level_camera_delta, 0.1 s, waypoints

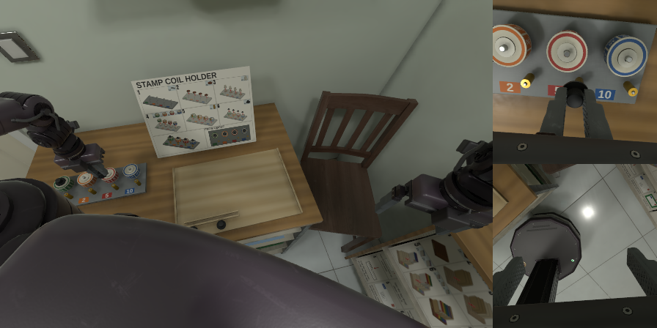R 345 431 135, 0 100 0, 93 0 -38, 110. L -496 613 348, 1 100 0, 97 0 22, 17. Base. Head 22 58. Camera 724, 0 85 53, 100 0 0

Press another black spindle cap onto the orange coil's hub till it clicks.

R500500500 L427506509500500501483 B500500499 E504500
